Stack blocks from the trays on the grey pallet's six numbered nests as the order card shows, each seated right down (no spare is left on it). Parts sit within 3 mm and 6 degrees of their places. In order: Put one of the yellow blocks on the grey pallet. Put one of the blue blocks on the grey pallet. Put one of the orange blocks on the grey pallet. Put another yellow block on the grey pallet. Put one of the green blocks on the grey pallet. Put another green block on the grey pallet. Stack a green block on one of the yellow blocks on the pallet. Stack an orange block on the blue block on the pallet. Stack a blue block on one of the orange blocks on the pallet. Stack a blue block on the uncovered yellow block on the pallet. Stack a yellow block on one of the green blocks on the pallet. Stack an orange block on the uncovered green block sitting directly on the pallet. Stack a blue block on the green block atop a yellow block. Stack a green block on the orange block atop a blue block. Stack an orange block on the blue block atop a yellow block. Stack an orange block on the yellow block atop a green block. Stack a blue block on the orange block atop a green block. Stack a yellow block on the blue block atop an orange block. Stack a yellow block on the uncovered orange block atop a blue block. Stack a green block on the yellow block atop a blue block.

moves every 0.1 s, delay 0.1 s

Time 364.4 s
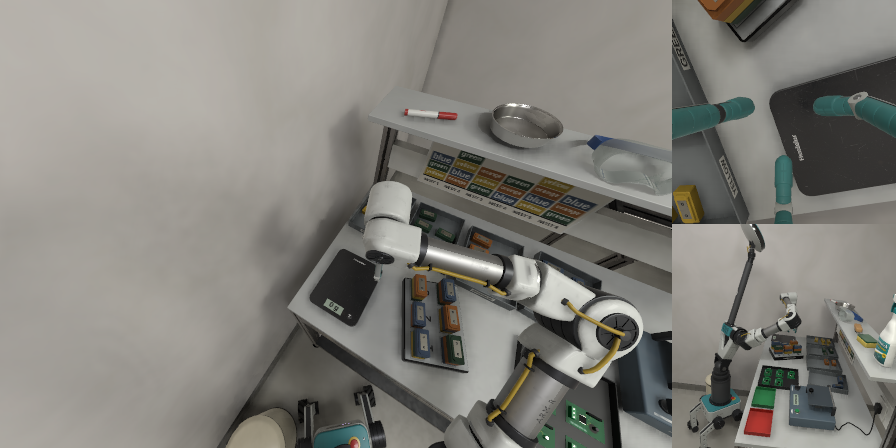C555 R533652321513599508403514481055t500466699i529517700m471517700e602599272

hold
hold
hold
R499495506500498499500
R500493515501495499500
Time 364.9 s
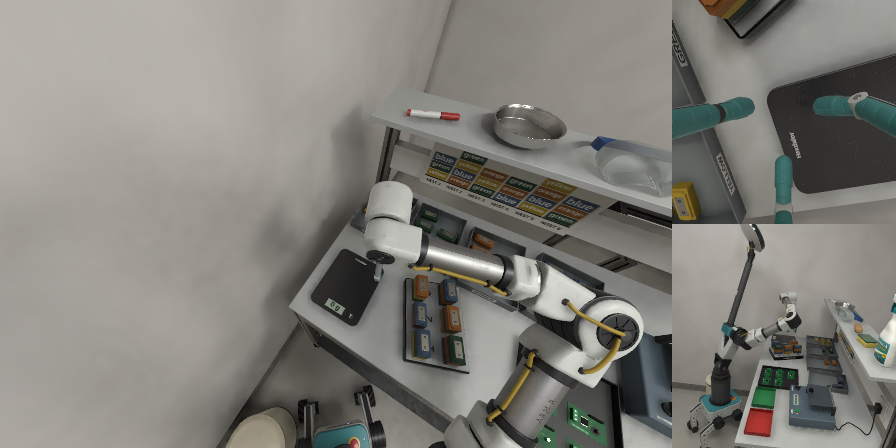C555 R533652322513599508403514481055t500466699i529517700m471517700e602599272

R500497534501490498500
R501505552502485497500e483513522
R501513568502481496500e479517526
R502520578503478496500e475519529
R502523582504477496500e475523529
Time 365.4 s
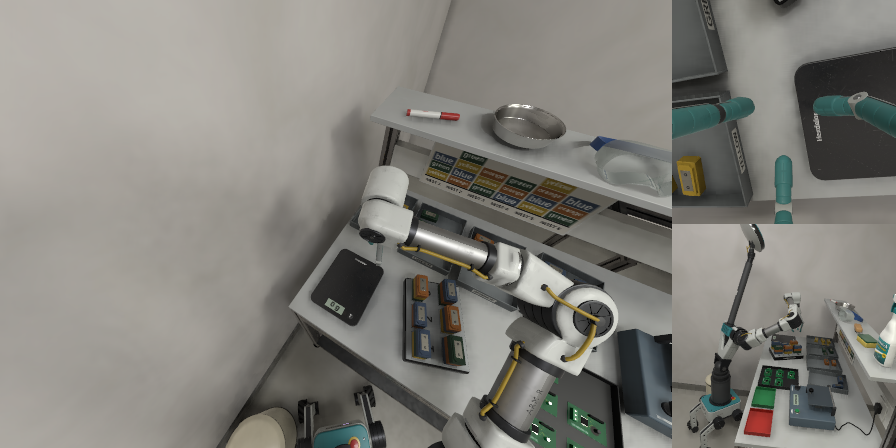C555 R533653339514598511408517465055t500466699i529517700m471517700e595603279

R503524584505476496500e472523529
R503525584505476496500e470526529
R504525582506477496500e468526529
R504526573505479496500e469526524
R503526561505482497500e475523519
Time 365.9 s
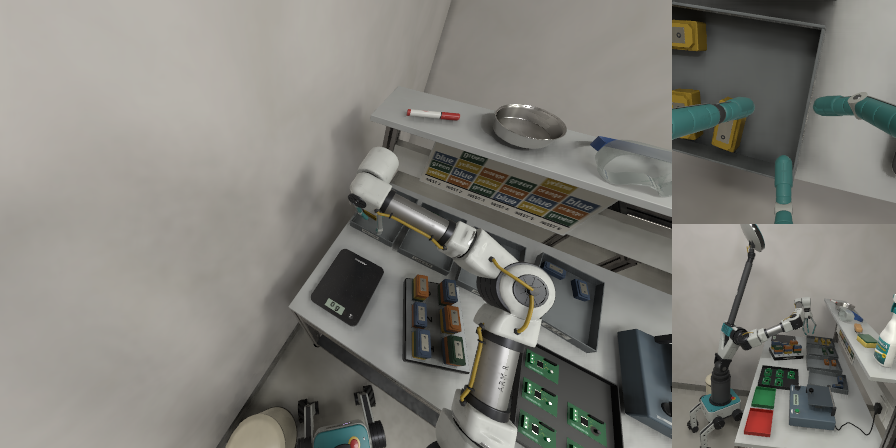C555 R535664373513597520424523439055t500466699i529517700m471517700e583612290

R502523544505486498500e484521515
R501518527504490499500e492516510
R500510513
hold
R499501501
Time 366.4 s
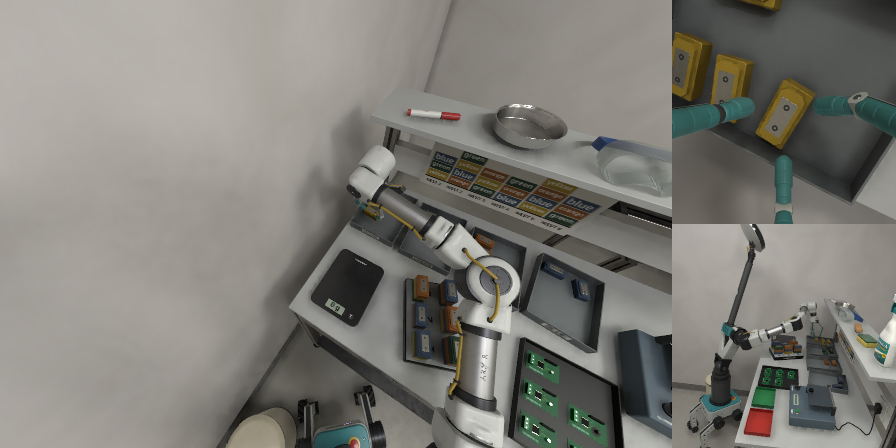C555 R536671387512596525435527429055t500466699i529517700m471517700e579617293

hold
hold
hold
R500508497497498502500
R501517496494497503500
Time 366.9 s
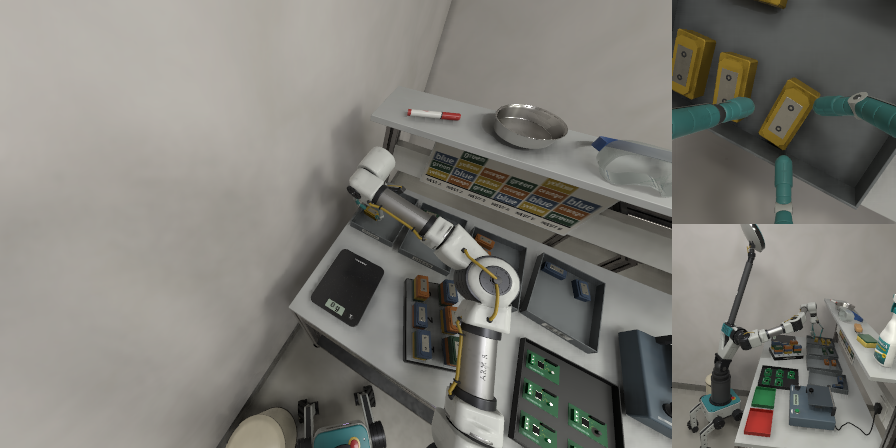C555 R536672388512596526435527429055t500466699i529517700m471517700e579617293

R501523497493497504500
R501521498
R500514498
R499506498499500501500
hold
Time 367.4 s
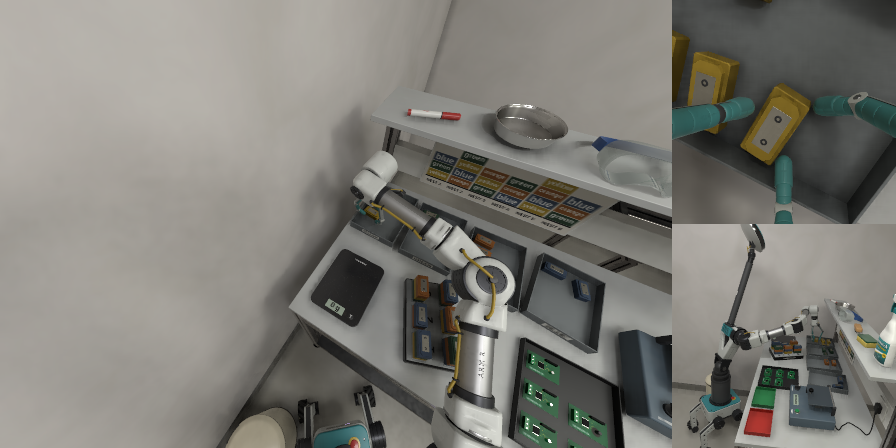C555 R536679387508598520437520425054t500466699i529517700m471516700e580621295

Rm499501500
Ri500501500
hold
Rt500503500i497500500m502499500
Rt500508500i495498500m504498500
Rt500505500m504498500
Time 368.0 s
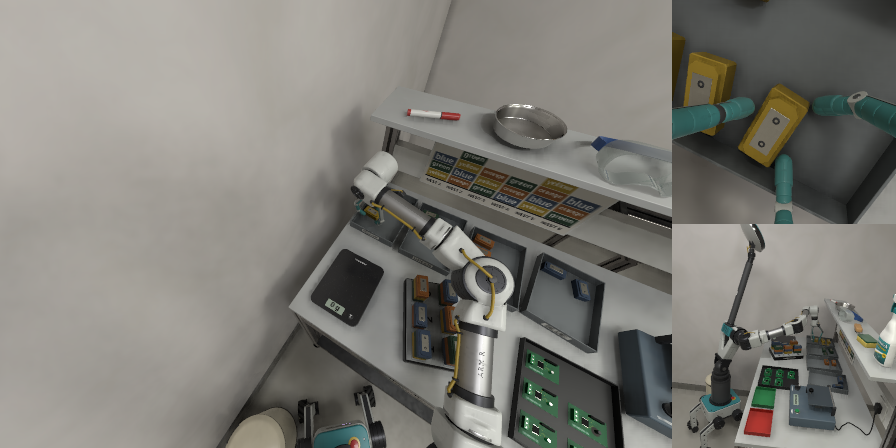C555 R536680387507598519436519425051t500468699i528516699m472516699e579621295

Rt500505500i495498500m504498500
Rt500499500i500501500m504497500
Rt500501500i499500500m501499500
R500497499t500506499i494497499m505497499
R500491498t500508498i492495498m507495498
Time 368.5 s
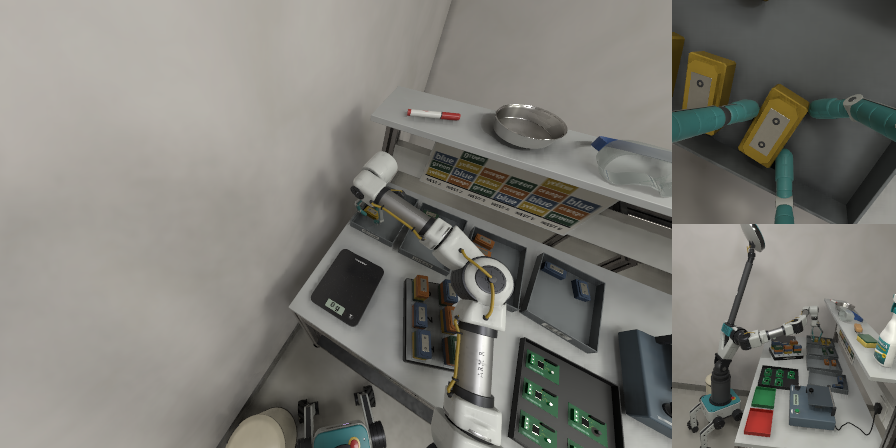C555 R536680387507598519436519425045t500471700i526515699m476514700e579621295

R499484495500501500500t500508498i492495498m508495498
R497474484500505500500t500508498i494495498
R496468470500510500500i497496499m505494498e507482491
R495467451500516501500m502494499e521477484
R496469434499520501500e531477477
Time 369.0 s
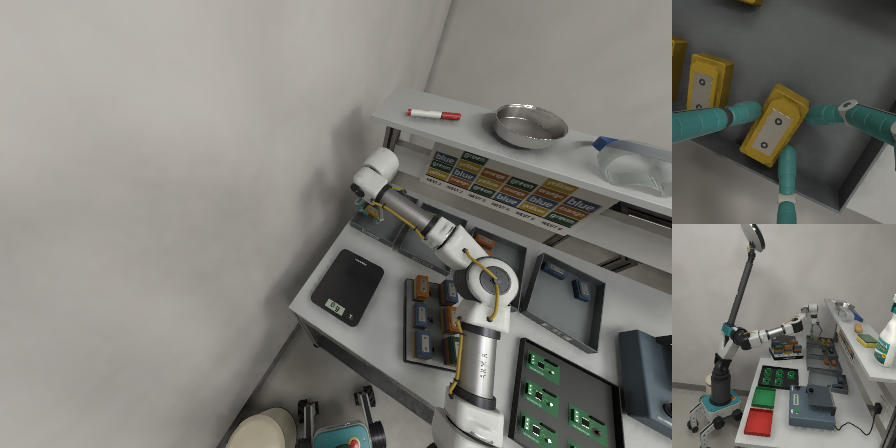C555 R535673382508598519432519429036t500473699i519514698m481514699e582616292

R498474422499522501500e536480476
R501477417499523501500i499495500e538482473
R504479415498524501500i497496499m504495498e537483471
R508479414498524501500e536485470
R512480414498524501500e536488469
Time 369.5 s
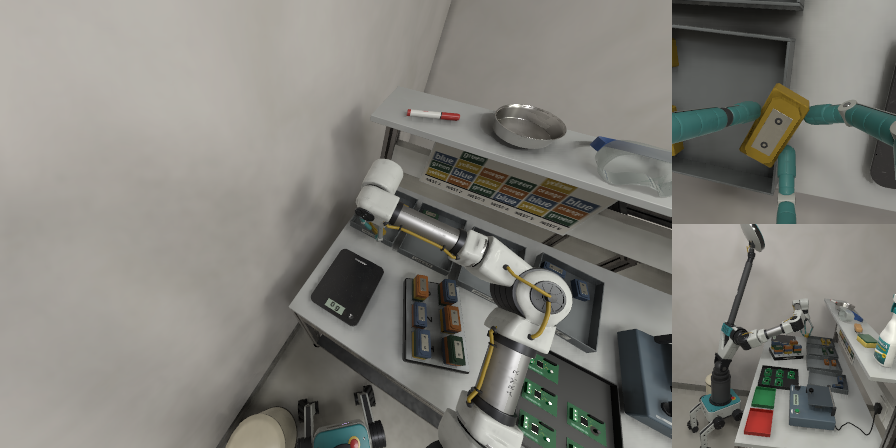C555 R535663352512598516414518453036t500473699i519514698m481514699e598608281

R515480414498524501500e536488466
R519480415498524501500e536490464
R523480416498524501500e536492462
R526481419498524502500e537496461
R529484422498523502500e537500460
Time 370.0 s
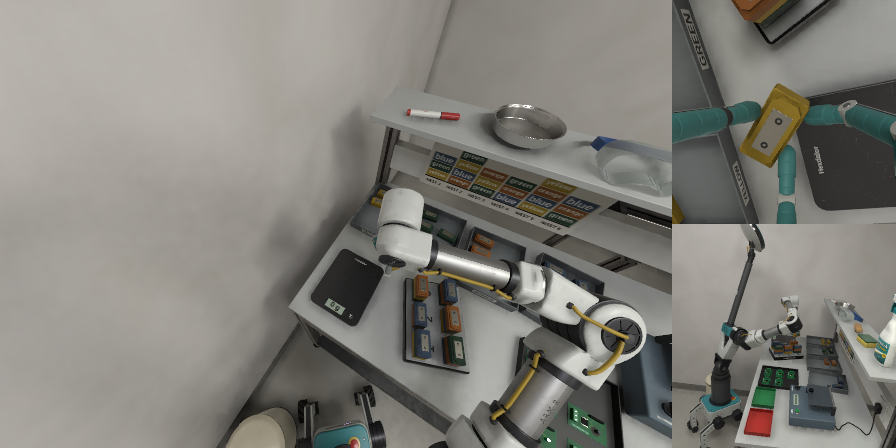C555 R543656319514598511403516483036t500473699i519514698m482514698e612603266

R530490428498522501500e537507463
R529497435499520501500e535518471
R525508447499517501500e530524479
R520517460499515501500i497495499m502495499e527529487
R513520474499511500500e519526495
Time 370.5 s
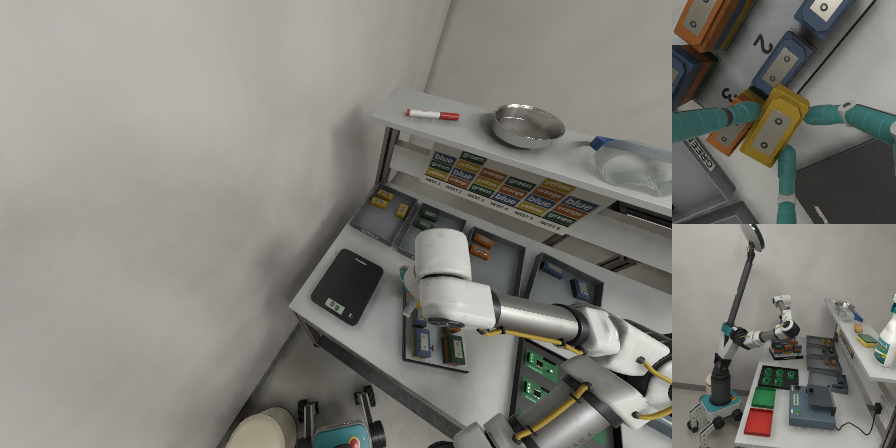C555 R554654293514599507401514510036t500473699i519514698m482514698e625609255

R507519485498507500500e513522500
R503512492499504500500e507516502
hold
hold
hold
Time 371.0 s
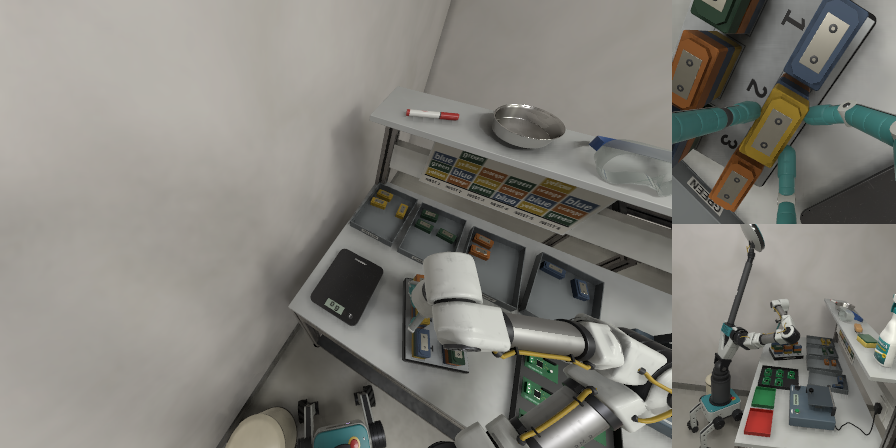C555 R557660288515599505403513518036t500473699i519514698m481514698e628614254

R499499499
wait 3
R499499499
hold
hold
R500500500499500502500
R501501501498500504500
R501503501
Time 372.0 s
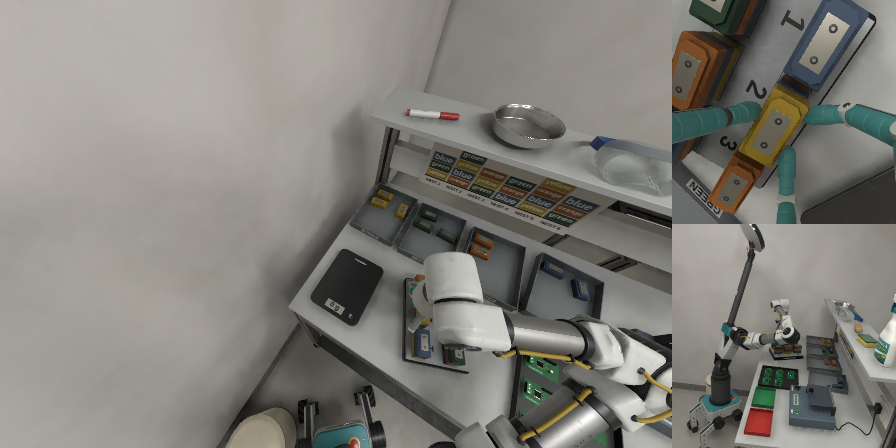C555 R557661288513599504402512518036t500473699i519514698m481514698e629615254

R501504500
R500505499
R499505499
hold
hold
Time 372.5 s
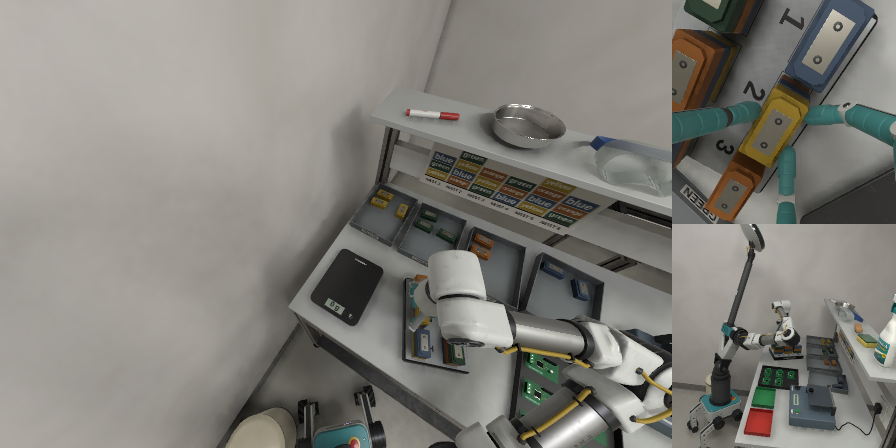C555 R557663289511599503402510518036t500473699i519513698m481514698e630617254

Rm502494500
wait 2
Rt500504499i499498499m501497499
R499499499t500501500i500501500m500500499
Rt500499500i501501500m499501500
Rt500498500i502501500m498501500
Rt500498500i503501500m497501500
Rt500498500i503501500m497501500
Rt500496500i507502501m493503501
Ri507502501m493502501
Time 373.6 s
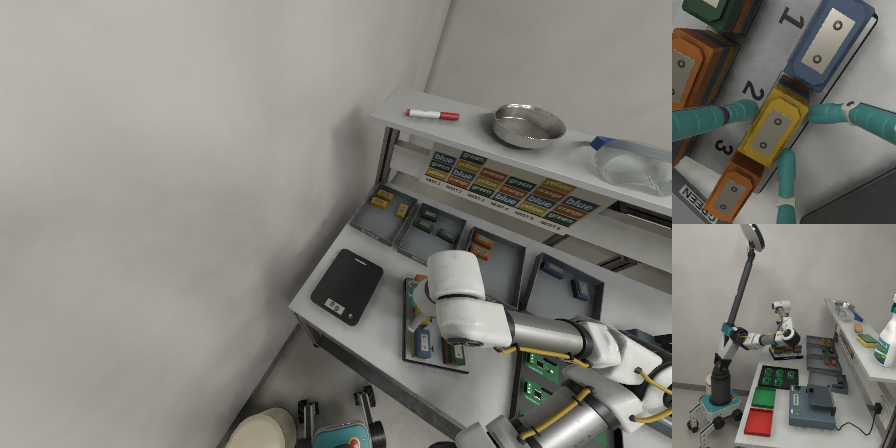C555 R557663289511599503402510518044t500469699i522516698m478516699e630617254

hold
R499497498
R499491498503500499500i501500500m499500500
R498484498505500497500i501500500
R497475502508498494500
